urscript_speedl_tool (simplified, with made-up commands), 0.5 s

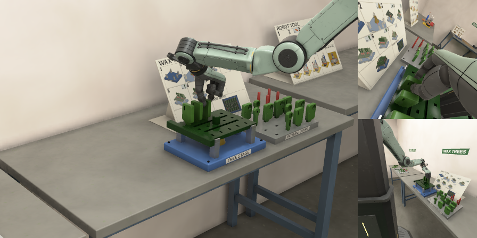R 115 716 1918, -2 99 12, 77 -6 63, 0, tips 21 43 148, 24 70 150, 8 54 76, -14 52 67. Base. Camera 863, 1 38 93, 100 -2 0

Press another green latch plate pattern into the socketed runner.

speedl(in_tool([0.002, 0.000, -0.019, 0.00, 0.00, 0.00]), a=5)
rq_move(247)
set_thumb([-0.005, -0.044, 0.015])
set_index([-0.004, 0.045, 0.017])
set_middle([0.000, 0.000, 0.000])
set_ring([0.000, 0.000, 0.000])
set_base([0.000, 0.000, 0.000])
